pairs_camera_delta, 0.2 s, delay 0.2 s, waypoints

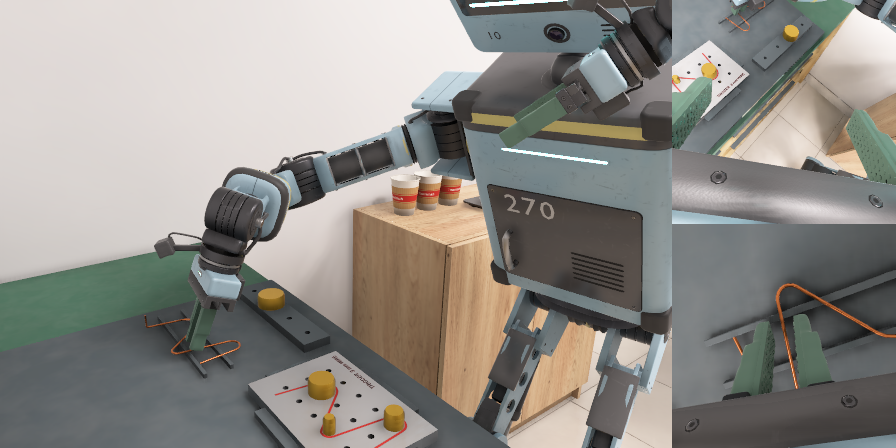R -221 181 839, -32 94 14, -45 -28 85, 18. L 228 -122 659, -70 47 55, 43 -35 84, 110. Camera 1278, 0 -95 -31

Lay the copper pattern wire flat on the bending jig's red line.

R: position x=-1 y=+6 z=+2 rotation rx=+0.0 ry=-0.3 rz=-0.6 grip=-18 | L: position x=+0 y=+0 z=+0 rotation rx=+0.0 ry=-0.7 rz=-0.2
